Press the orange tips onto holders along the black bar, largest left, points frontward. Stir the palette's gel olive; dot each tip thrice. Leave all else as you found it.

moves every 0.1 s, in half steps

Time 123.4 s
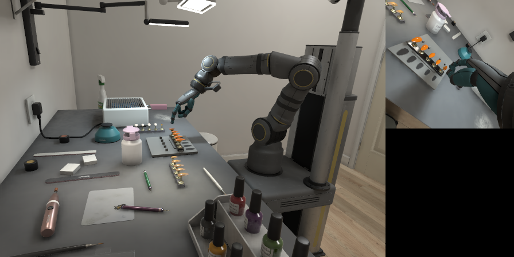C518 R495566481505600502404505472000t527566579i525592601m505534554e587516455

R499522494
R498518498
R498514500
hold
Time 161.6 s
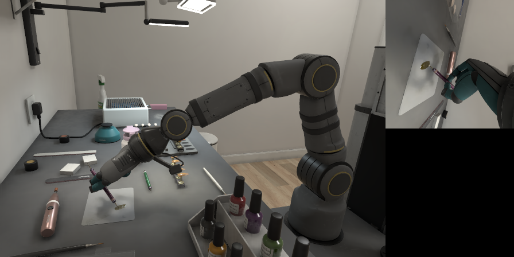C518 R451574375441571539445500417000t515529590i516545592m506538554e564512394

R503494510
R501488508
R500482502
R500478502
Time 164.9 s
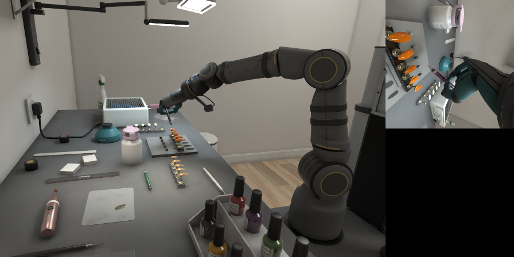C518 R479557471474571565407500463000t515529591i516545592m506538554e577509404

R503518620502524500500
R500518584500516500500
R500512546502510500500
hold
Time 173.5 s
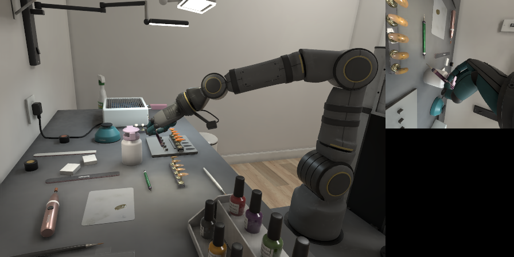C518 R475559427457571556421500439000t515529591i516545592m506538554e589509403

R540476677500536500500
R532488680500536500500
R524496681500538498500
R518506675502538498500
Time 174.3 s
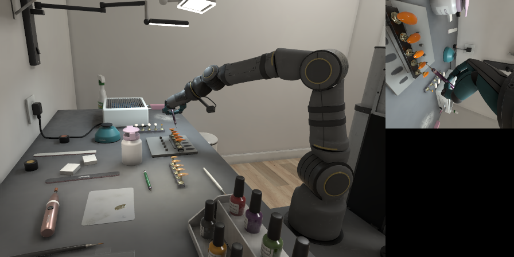C518 R483559476479571567405500470000t515529591i516545592m506538554e575509404

R500508524
hold
hold
hold
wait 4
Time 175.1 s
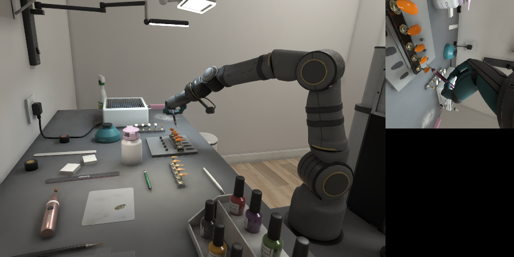C518 R483560479480571568404500472000t515529591i516545592m506538554e573510404

R498502498
R496506496
R495508494
R495510494
R496512500
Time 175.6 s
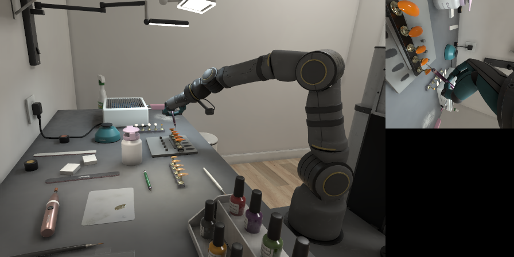C518 R482561478480571568404500472000t515529591i516545592m506538554e573510404

R495514507
R497512508
hold
R500496498
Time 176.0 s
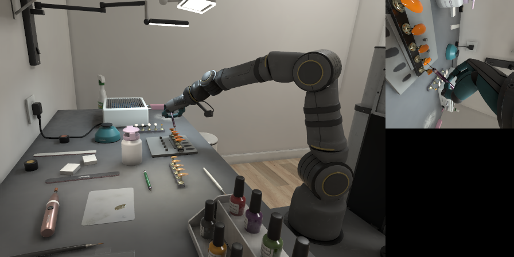C518 R482563479480571568404500472000t515529591i516545592m506538554e571510405

R501490492
R497488490
R493492493
R490502499
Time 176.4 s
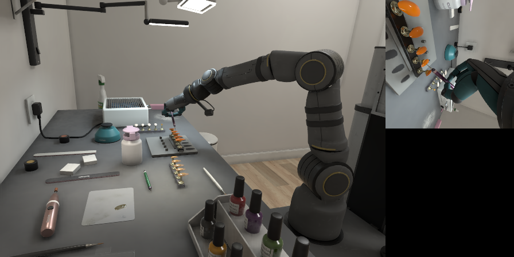C518 R482561478480571568404500472000t515529591i516545592m506538554e572510404

R491510507
R495510509
hold
R500496496
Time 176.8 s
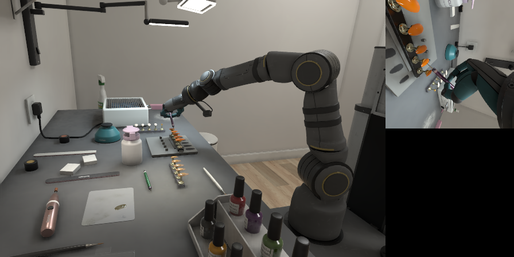C518 R481563479480571568404500472000t515529591i516545592m506538554e570510404

R501490490
R497488488
R493494493
R490502501
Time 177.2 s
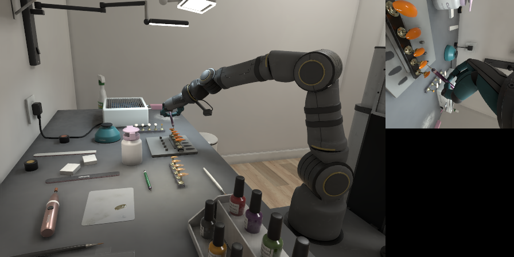C518 R481561478480571568404500472000t515529591i516545592m506538554e571510404

R493510507
R495510509
hold
R500496498
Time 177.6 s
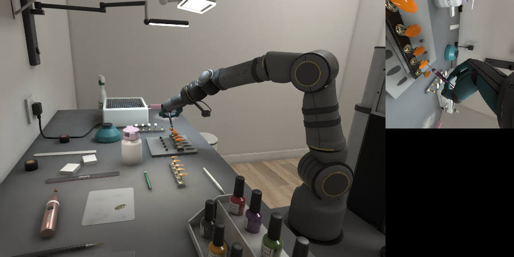C518 R479563478480571568404500472000t515529591i516545592m506538554e570511404

R501490492
R503488490
R501494494
hold
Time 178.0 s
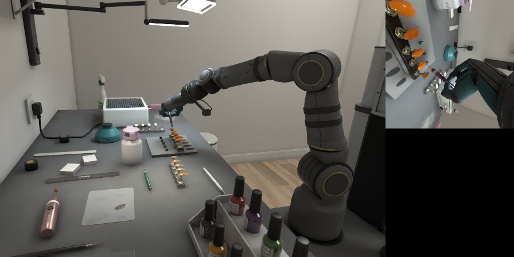C518 R480561477480571568404500472000t515529591i516545592m506538554e571510404

hold
R498494500
R498488496
R492482477500496498500
R488478451500490500500
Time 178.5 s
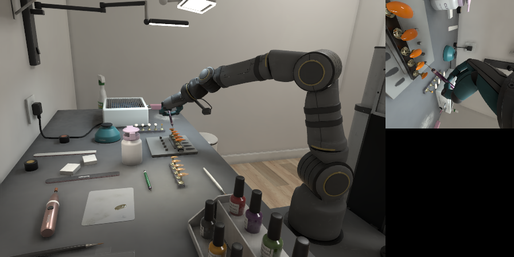C518 R480560477480571568404500472000t515529591i516545592m506538554e572510404

R476476410500482500500
R467476374500476500500
R458478347500470500500
R455478335500466500500t501504498
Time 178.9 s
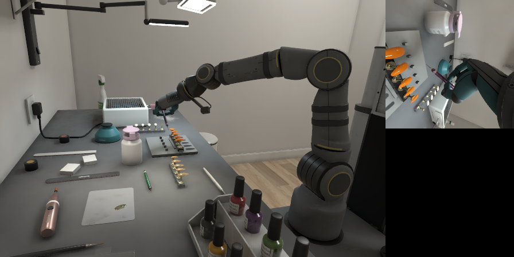C518 R476557462473571566407500462000t515529591i516545592m506538554e579509403

R455478331500466500500
R456480329500466500500
R456490329500466498500
R456504329498464498500
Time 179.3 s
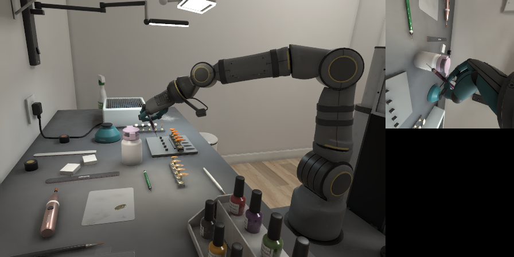C518 R467553431460570559417500444000t515529591i516545592m506538554e582509403

R455520331500464500500
R455536333498466500500
R455546335500466500500
R457552337498466500500
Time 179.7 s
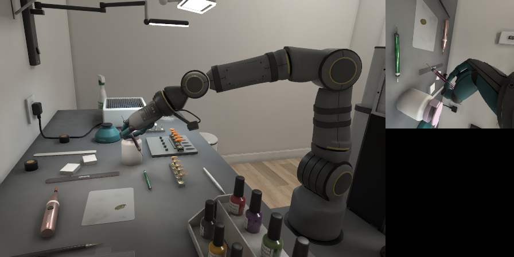C518 R461556407451571551428500431000t515529591i516545592m506538554e577509399

R458550343500468500500
R463550357500470500500
R473556396500478500500
R484560439
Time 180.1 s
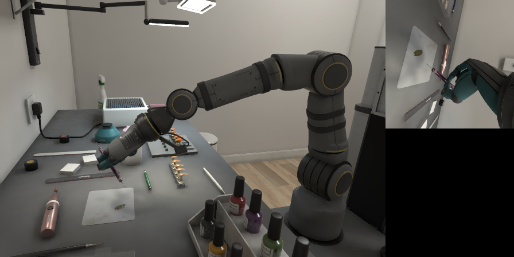C518 R454566380443571541442501418000t515529591i516545592m506538554e569511393

R494552476
R497538492
R500522498
R500512500
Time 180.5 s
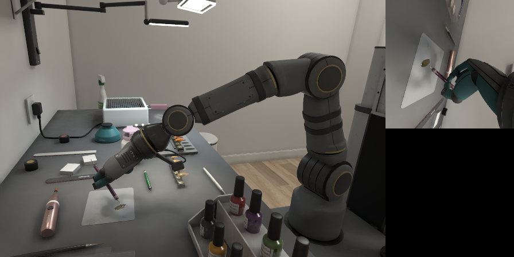C518 R453573377442571540444501417000t515529591i516545592m506538554e566512392

R500506502
hold
hold
hold
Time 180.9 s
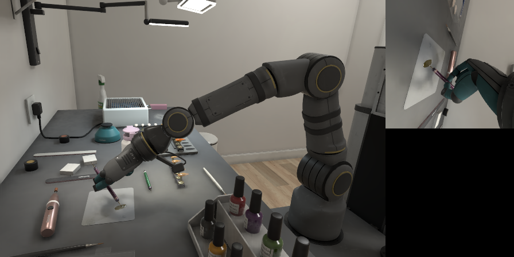C518 R453574377442571540444500417000t515529591i516545592m506538554e566512393

R500496500
R500488502
R501468508
R506450522498504500500
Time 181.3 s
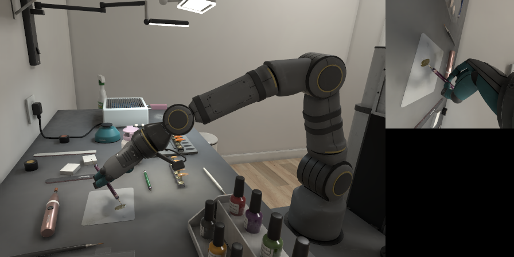C518 R453572377442571540444500417000t515529591i516545592m506538554e566512393

R518442561500512500500
R533442599500522500500
R542446635500528500500
R550446648500532500500
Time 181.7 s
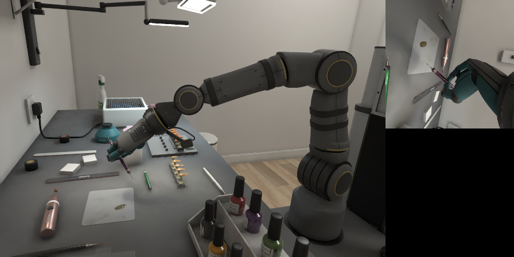C518 R458562393446571546435500424000t515529591i516545592m506538554e573510396

R550446656500534500500
R550450658500534500500
R551462662500536500500
R551476664500536500500
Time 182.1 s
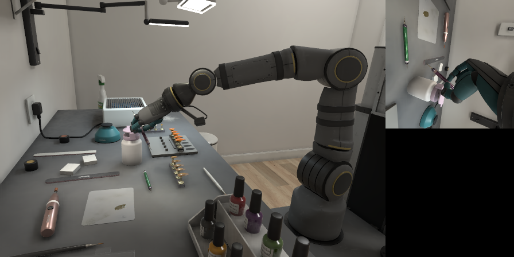C518 R467555419455571555422499437000t515529591i516545592m506538554e583509402

R553492664500536498500e528500524
R553506664500536498500
R553514664502534498500
R551520662502534500500
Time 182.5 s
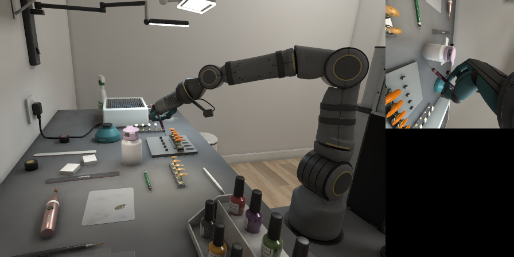C518 R475555442466571561412500452000t515529591i516545592m506538554e587509406

R548518658502534500500
R545518645500532500500
R536518615500526500500
R525518582502518500500
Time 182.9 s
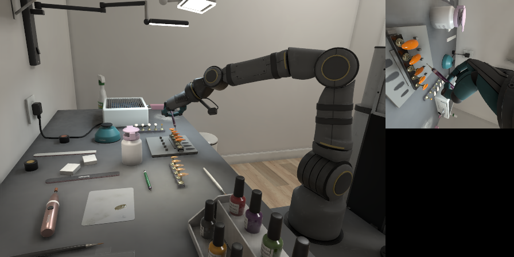C518 R483558468478571567405500469000t515529591i516545592m506538554e583509406

R512512547502510500500
hold
hold
hold
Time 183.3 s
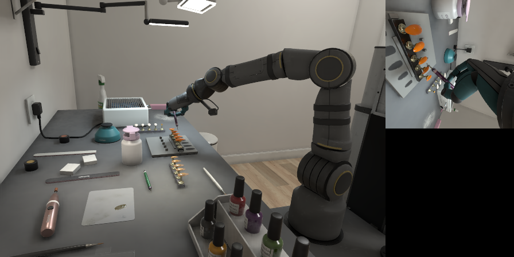C518 R485560472480571568404500472000t515529591i516545592m506538554e580509405

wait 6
R498504498
R498506498
R498510496
R498510496
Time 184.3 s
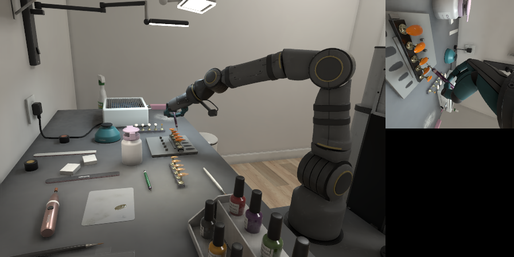C518 R484560472480571568404500472000t515529591i516545592m506538554e580509405

R496514500
R495514507
R497512508
R499504506
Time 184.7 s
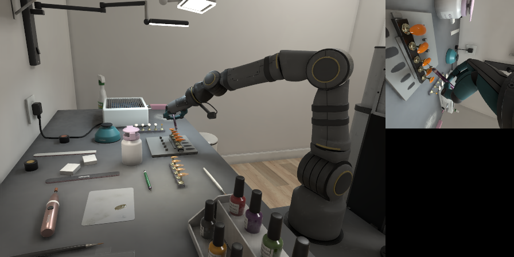C518 R484563473480571568404500472000t515529591i516545592m506538554e578509404

R500496498
R501488492
R495488490
R491492493
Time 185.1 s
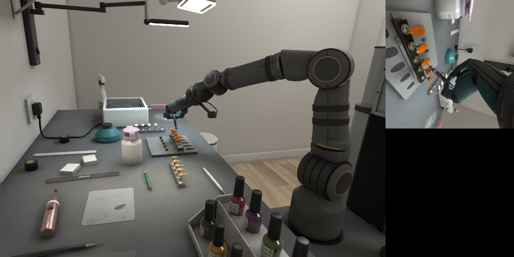C518 R484562472480571568404500472000t515529591i516545592m506538554e579509404

R488502499
R491510507
hold
hold
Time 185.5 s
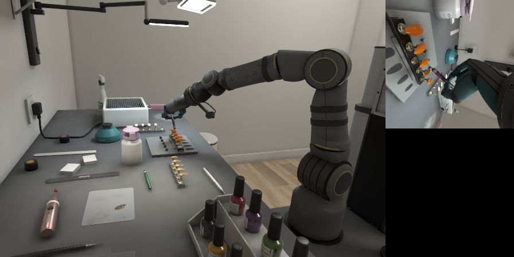C518 R483562472480571568404500472000t515529591i516545592m506538554e576509403

R502496496
R501490492
R497490490
R491494493
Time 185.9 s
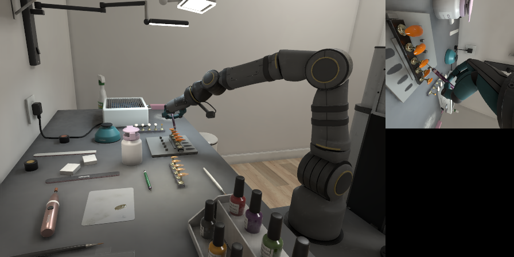C518 R483561472480571568404500472000t515529591i516545592m506538554e578509404

R488504499
R491510507
R495510509
hold
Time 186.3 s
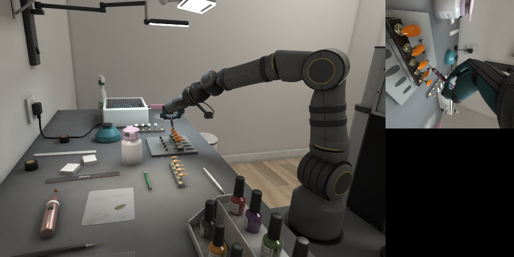C518 R481562472480571568404500472000t515529591i516545592m506538554e575509402

R500494496
R501488492
R501488492
hold
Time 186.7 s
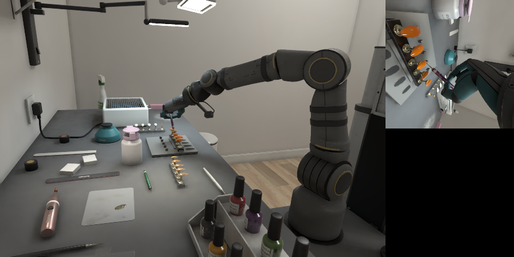C518 R481561471480571568404500472000t515529591i516545592m506538554e576509403

hold
hold
hold
R500496500
R498490496
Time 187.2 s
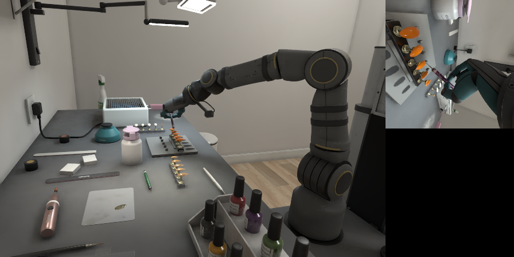C518 R482561471480571568404500472000t515529591i516545592m506538554e577509403

R492484479500496500500
R486478453500490500500
R474476416500482500500
R465476383500474500500
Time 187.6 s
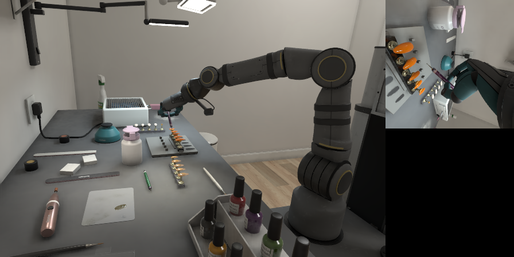C518 R479558463476571567406500466000t515529591i516545592m506538554e581509405

R457476359500470500500
R454476346500468500500
R453478340500466500500
R451482338498464500500
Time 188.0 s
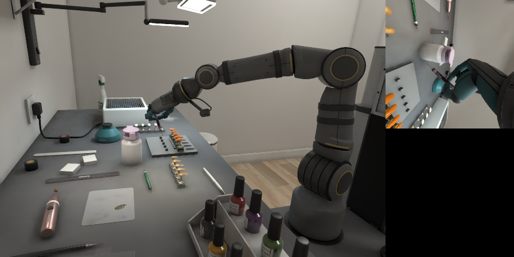C518 R471554438465570562413500450000t515529591i516545592m506538554e585509406

R451492338498464500500
R451504338498464500500
R451522340500466500500
R452536344500466500500
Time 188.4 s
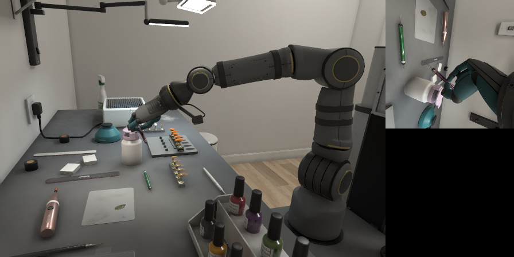C518 R464554415455571554423500436000t515529591i516545592m506538554e582508403

R454546346500466500500
R454552348500466500500
R457552353500468500500
R460552367500470500500
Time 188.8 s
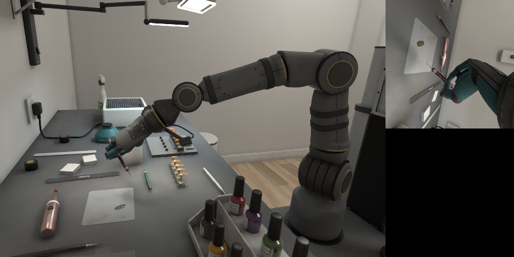C518 R456563386445571544438501421000t515529591i516545592m506538554e573510395

R471556406498478500500
R483560447
R494550480
R499536494
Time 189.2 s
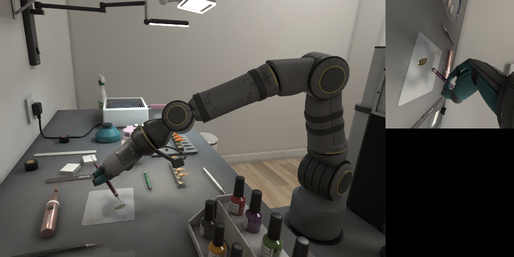C518 R453572377441571539444500417000t515529591i516545592m506538554e567512391

R500520500
R500514500
hold
hold
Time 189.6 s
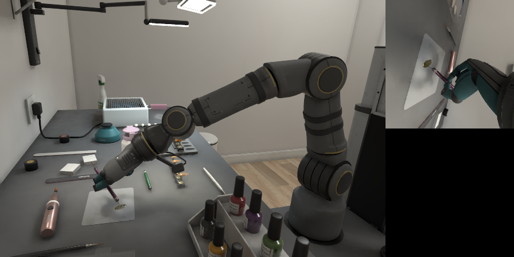C518 R453574377441571539444500417000t515529591i516545592m506538554e566512391

hold
hold
R498494502
R498486504
R503466512500502500500
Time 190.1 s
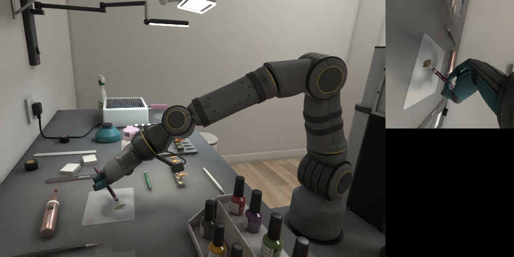C518 R453573377441571539444500417000t515529591i516545592m506538554e566512391

R510450527500506500500
R526444566500516500500
R542448611500526500500
R553456646500534500500
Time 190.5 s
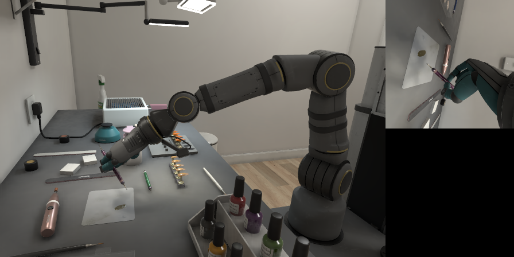C518 R455566383443571542441500419000t515529591i516545592m506538554e572510394

R559462663500536500500
R561464669500538498500
R562466671500540498500e564500559
R564470673502540498500
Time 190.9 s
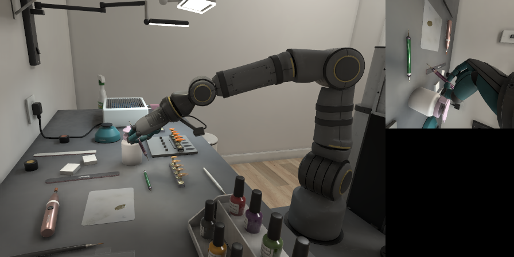C518 R466559412454571553424500435000t515529591i516545592m506538554e583509404

R564478673502540500500
R564490675502542500500
R564498673502540500500
R561504667500540500500
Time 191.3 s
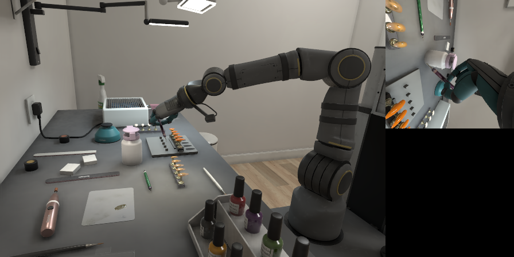C518 R477557440467571562412500453000t515529591i516545592m506538554e590509409

R556508656500536498500
R545512624500530500500
R532516589502522498500
R517512551502512500500
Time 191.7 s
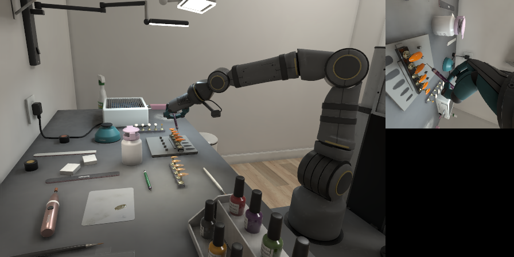C518 R486559463478571567405500469000t515529591i516545592m506538554e590509410

hold
R501502508
hold
hold
hold
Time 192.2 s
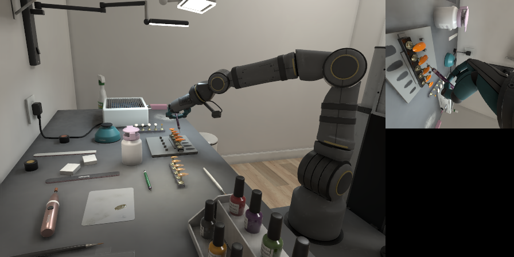C518 R487560466480571568404500472000t515529591i516545592m506538554e590509410

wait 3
R498502498
R498506496
R498508496
R498510496
R496512502
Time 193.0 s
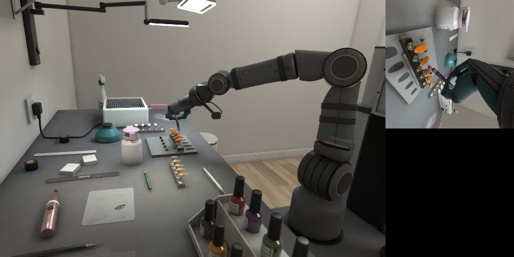C518 R487560465480571568404500472000t515529591i516545592m506538554e589509410

R495516507
R495512509
R496506504
R500496498
